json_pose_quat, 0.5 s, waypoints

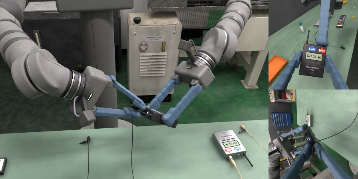R 683 74 1009, -10 81 -58, 21 -55 -81, 8. L 690 132 990, 49 -74 -45, -86 -36 -35, 63. Camera 1151 -8 1447, -77 12 -62, 15 99 1
{"right": {"position": [0.683, 0.074, 1.009], "rotation": [0.461, -0.880, -0.116, -0.001], "gripper": 0.008}, "left": {"position": [0.690, 0.132, 0.990], "rotation": [0.149, 0.655, -0.546, 0.501], "gripper": 0.063}}

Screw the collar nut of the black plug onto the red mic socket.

{"right": {"position": [0.683, 0.074, 1.010], "rotation": [0.375, -0.782, 0.422, 0.264], "gripper": 0.007}, "left": {"rotation": [0.150, 0.656, -0.545, 0.499], "gripper": 0.052}}
